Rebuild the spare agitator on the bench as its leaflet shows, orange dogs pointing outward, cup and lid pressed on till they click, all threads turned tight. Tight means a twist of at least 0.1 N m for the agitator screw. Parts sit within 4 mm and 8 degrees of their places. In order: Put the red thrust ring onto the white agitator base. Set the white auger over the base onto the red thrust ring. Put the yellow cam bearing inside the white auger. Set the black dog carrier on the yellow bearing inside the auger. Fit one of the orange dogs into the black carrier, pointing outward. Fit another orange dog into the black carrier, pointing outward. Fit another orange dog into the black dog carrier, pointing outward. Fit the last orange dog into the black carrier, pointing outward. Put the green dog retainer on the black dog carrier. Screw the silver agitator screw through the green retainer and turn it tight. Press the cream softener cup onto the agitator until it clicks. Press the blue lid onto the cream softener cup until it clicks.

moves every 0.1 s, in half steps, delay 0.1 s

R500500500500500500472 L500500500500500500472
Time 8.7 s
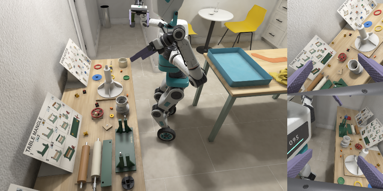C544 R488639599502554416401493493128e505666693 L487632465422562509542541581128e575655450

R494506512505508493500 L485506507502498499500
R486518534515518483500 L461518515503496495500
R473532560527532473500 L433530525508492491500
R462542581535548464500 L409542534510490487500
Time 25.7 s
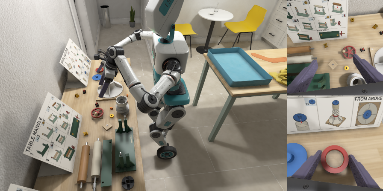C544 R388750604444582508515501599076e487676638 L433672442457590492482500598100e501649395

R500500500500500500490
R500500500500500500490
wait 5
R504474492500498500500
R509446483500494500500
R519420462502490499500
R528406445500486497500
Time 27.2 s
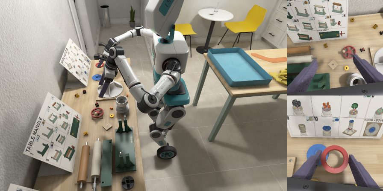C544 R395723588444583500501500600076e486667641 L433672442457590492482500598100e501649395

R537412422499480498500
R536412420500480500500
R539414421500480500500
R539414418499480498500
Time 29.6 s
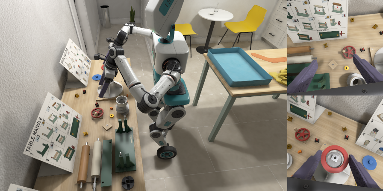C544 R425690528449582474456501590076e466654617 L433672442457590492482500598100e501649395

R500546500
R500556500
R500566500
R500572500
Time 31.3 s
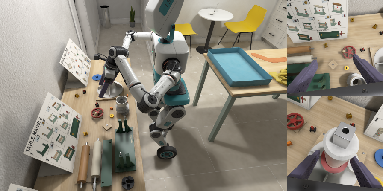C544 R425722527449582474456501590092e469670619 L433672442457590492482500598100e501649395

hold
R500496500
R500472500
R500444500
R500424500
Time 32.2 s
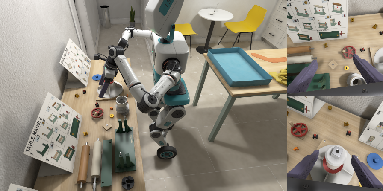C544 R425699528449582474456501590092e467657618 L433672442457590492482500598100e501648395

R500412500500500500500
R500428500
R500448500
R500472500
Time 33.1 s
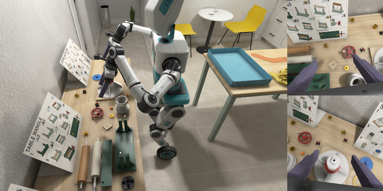C544 R425679528449582474456501590092e466648616 L433672442457590492482500598100e502648395

R528502445503490498500
R544504417505482496500
R554508398506478495500
R559516392505476493500
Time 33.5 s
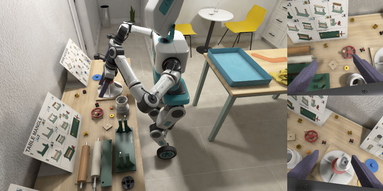C544 R432680514454584472447499585109e461646602 L433672442457590492482500598100e502648395

R559524392505476493500
R556534394505474493500
R556544397503474495500
R551562406502476496500
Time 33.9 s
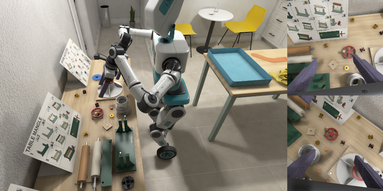C544 R444685493463587469434499575110e458646586 L433672442457590492482500598100e502648395

R545576416502476496500
R541584426500478497500
R534584437500480497500
R522568460499486498500
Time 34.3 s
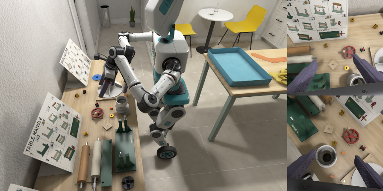C544 R454701474471589465421499562110e459653570 L433672442457590492482500598100e502648395

R511546481499494498500
R505524493
hold
hold
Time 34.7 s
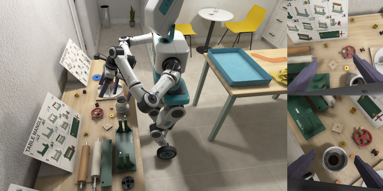C544 R458712468475589463418500557110e460659566 L433672442457590492482500598100e502648395

R498500501
hold
hold
R498516501500498500500
R497534502
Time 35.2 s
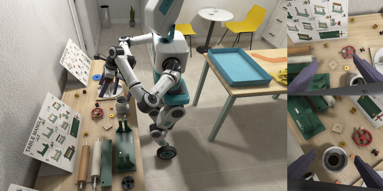C544 R457712467475589463418500557110e460659566 L433672442457590492482500598100e502648395

R497542502
R498540501498500501500
R500534500
R500526500
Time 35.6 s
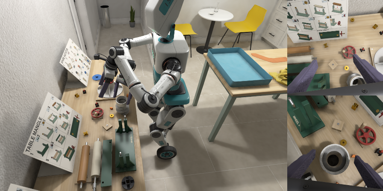C544 R457721468475589462417500556110e460663567 L433672442457590492482500598100e502648395

R500516500
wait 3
R500498500500500500460
R500500500500500500460
R500500500500500500460
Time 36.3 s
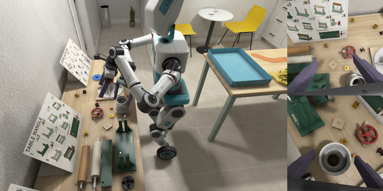C544 R457724468475589462417500556110e461665567 L433672442457590492482500598100e502648395

hold
R500500500500500500460
R500500500500500500490
R500500500500500500490
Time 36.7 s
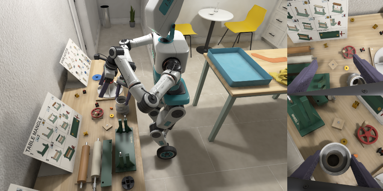C544 R457724468475589462417500556081e461665567 L433672442457590492482500598100e502648395

R500500500500500500490
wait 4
R497472505500502500500
R493440513502504499500
R486410527502508499500
R478394540500512500500
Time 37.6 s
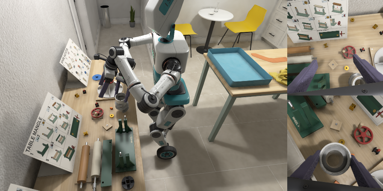C544 R455712471474589464419500559081e459659569 L433672442457590492482500598100e502648395

R475388548500516500500
R473388552502518499500
R469390555502518499500
R468392556502520499500
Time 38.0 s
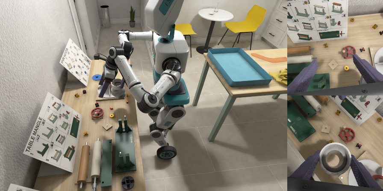C544 R450690481471590467426501567081e458649575 L433672442457590492482500598100e502648395

R464394561501520502500
R464398567501520502500
R462406574500520500500
R457416580500520500500
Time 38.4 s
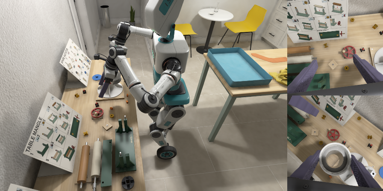C544 R442667495466590472437500578081e459637582 L433672442457590492482500598100e502648395

R451432590500520503500e521452565
R446446596500520503500e526458574
R444462600498518501500e520484571
R448480595498516501500
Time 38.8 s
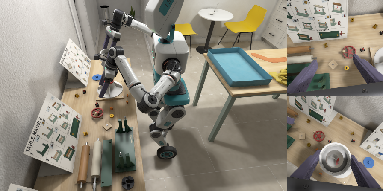C544 R430652519461589477451500587081e465627600 L433672442457590492482500598100e501649395

R465506566500512500500
R485522530
R495518507501502502500
hold
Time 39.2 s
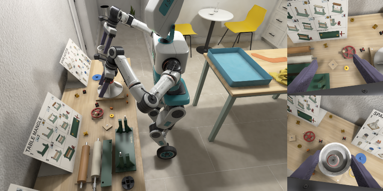C544 R425655528460589479456501590081e466630606 L433672442457590492482500598100e501649395

hold
R502500499
R502504499
R502518499
R502534499
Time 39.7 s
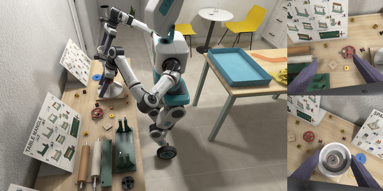C544 R425656528459589480456500590081e465630607 L433672442457590492482500598100e501649395

R500538500
R500534500
R502532499
R500532500
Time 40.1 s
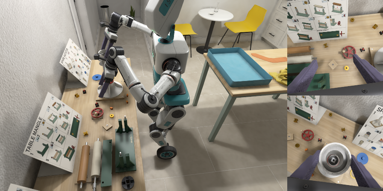C544 R425664527459589479456500590081e465634608 L433672442457590492482500598100e501649395

R501538502
R501546502
R500556500
R500562500
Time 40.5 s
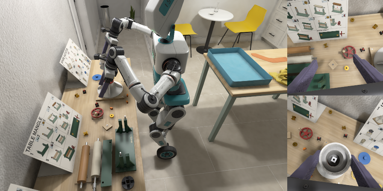C544 R425673528459589480456500590081e465639610 L433672442457590492482500598100e501649395

R500564500
R500562500
R502554499
R502546499
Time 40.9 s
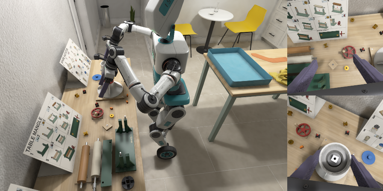C544 R425687527459589480456500590081e464647613 L433672442457590492482500598100e501649395

R500534500
R501522502
R503510500
hold
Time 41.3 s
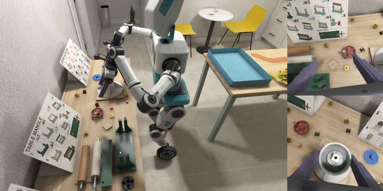C544 R425694528459589480456500590081e464651614 L433672442457590492482500598100e501649395

hold
R502500499500500500519
hold
hold
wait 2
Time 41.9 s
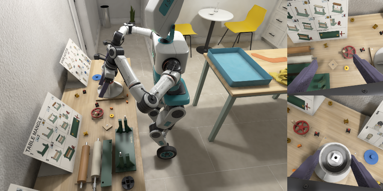C544 R425694527459589480456500590091e464651613 L433672442457590492482500598100e501649395

hold
R498490501
R498474501
R500456500
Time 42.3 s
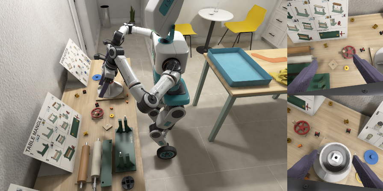C544 R425693527459589480456500590100e464651613 L433672442457590492482500598100e501649395

R500444500
R500446500
R500462500
R500476500
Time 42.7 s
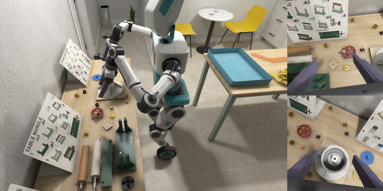C544 R425682527459589480456500590100e464645612 L433672442457590492482500598100e501649395

hold
hold
hold
hold
R496502527501502494460
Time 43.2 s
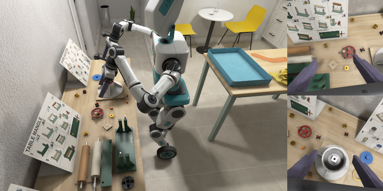C544 R425679528459589480456500590100e464644612 L433672442457590492482500598100e501649395

R492502557501506489460
R490502590502510486460
R489504611502512483460
R487524612504514479460e537508563
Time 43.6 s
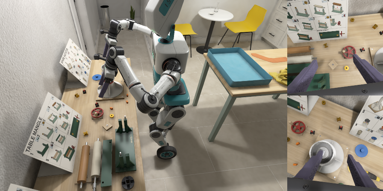C544 R423680542466592482461503592061e468645619 L433672442457590492482500598100e501649395

R488548604505516478460e531516549
R492578580507518479460
R498602558507518479470
R498614542508516481500
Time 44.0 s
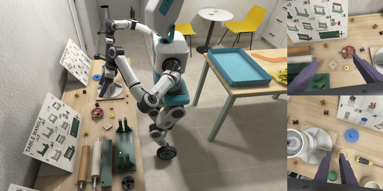C544 R421693563479597489473505596015e474649630 L433672442457590492482500598100e501649395

R499616534508516484500
R501618527508514484500
R501618524506514485500
R502614522504512486500
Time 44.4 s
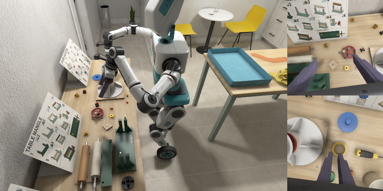C544 R421719570492600496485503599015e475659630 L433672442457590492482500598100e501649395

R501604520506510488500
R500578513505508493500
R501552504503504498500
R500524503
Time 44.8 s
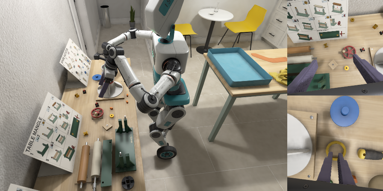C544 R422740574500600500493500600015e474668628 L433672442457590492482500598100e501649395

R500506500
hold
hold
R497520500
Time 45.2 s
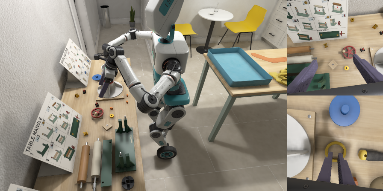C544 R422742574500600500493500600015e474669627 L433672442457590492482500598100e501649395

R496540501
R498542501
R498532501
R500516500
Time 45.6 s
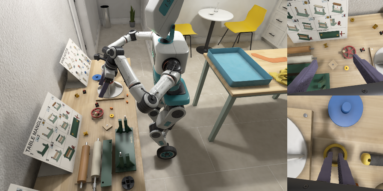C544 R421749574500600500492500600015e474672626 L433672442457590492482500598100e501649395

hold
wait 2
R500500500500502500513
hold
hold
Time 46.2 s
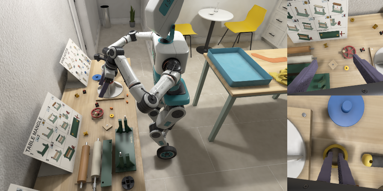C544 R421750574500600500493500600015e474672626 L433672442457590492482500598100e501649395

hold
hold
hold
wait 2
R500476497
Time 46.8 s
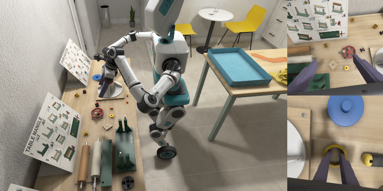C544 R421750574500600500493500600025e474673626 L433672442457590492482500598100e501649395

R499448493e495472504
R500418484500498500500
R503400475
R505392468
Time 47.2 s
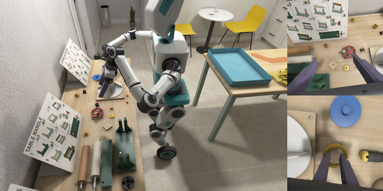C544 R421740572500600500493500600025e473667626 L433672442457590492482500598100e501649395

R505392465500498500500
R504392463
R505392461
R505394458500498497500e480440465 Le500500500
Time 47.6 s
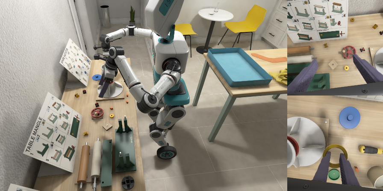C544 R422715565499600500491500600025e469658623 L433672442457590492482500598100e501649395

R505396455e484424464
R506398449500498500500e488410456
R506404444500498500500e494408451
R507418428500498500500e493428439
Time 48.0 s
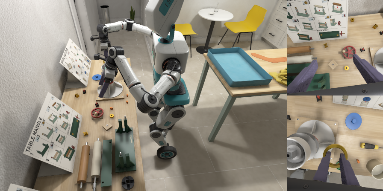C544 R423692555500600500490500600025e466642614 L433672442457590492482500598100e501649395

R510436413500498500500e492438425
R511470404500498500500e492458422
R509498409
R507520441
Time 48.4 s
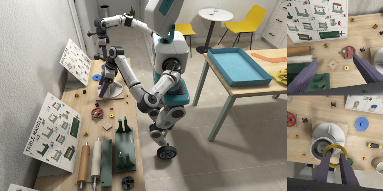C544 R425678536500600500489500599025e464628598 L433672442457590492482500598100e501649395

R503530478
R500522497
hold
hold
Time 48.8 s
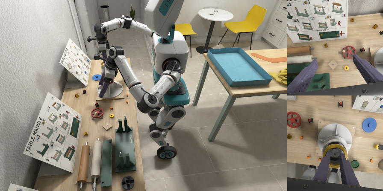C544 R426683528500600500489500599025e462629593 L433672442457590492482500598100e501649395

hold
hold
R500514500500498500500
R502528499
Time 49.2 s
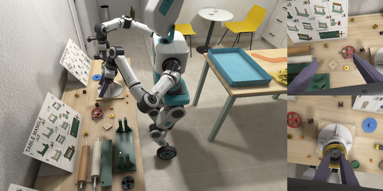C544 R426684528500600500488500599025e462630593 L433672442457590492482500598100e501649395

R500534500
R500532500
R500528500
R500520500
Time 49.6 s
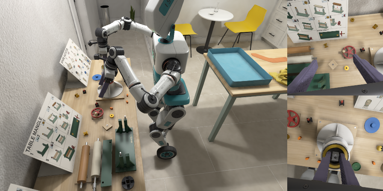C544 R427691528500600500488500599025e462633594 L433672442457590492482500598100e501649395

R500510500
R500504500
hold
hold
R500500500500500500493
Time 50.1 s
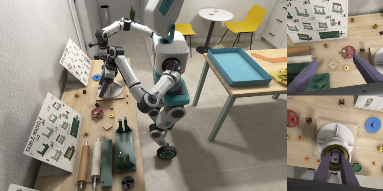C544 R426693528500600500488500599025e461634594 L433672442457590492482500598100e501649395

hold
hold
hold
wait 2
R500496500
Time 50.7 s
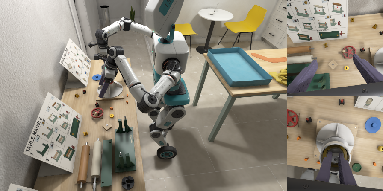C544 R426693528500600500488500599018e461634594 L433672442457590492482500598100e501649395

R500482500
R500466500
R500452500500500500503
R500446500
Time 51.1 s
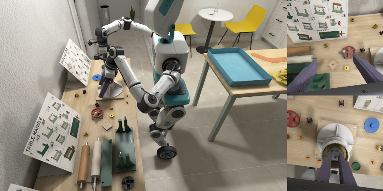C544 R426688528500600500488500599018e462632594 L433672442457590492482500598100e501649395

R502456499
R500470500
hold
R500496500
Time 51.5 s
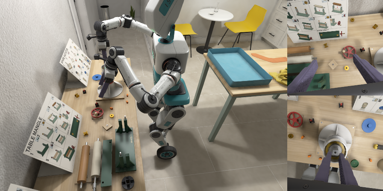C544 R426679528500600500488500599021e463628592 L433672442457590492482500598100e501649395

hold
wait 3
R500498528499502506500 L510502474500500500460
R499494560502506512500 L522504447500500500460
R500490590501508517500 L535504421500500503460
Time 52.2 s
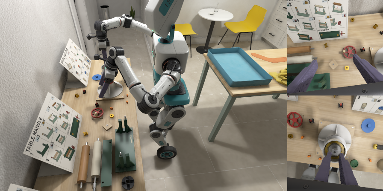C544 R426679531498600500488500599021e463627595 L434672440457590492482500598100e503649394

R500488610502510522500 L541506401
R500488620501512524500 L545508390500500503460
R500488622500512523500 L546506387500500503478
R500486622500512523500 L545508390
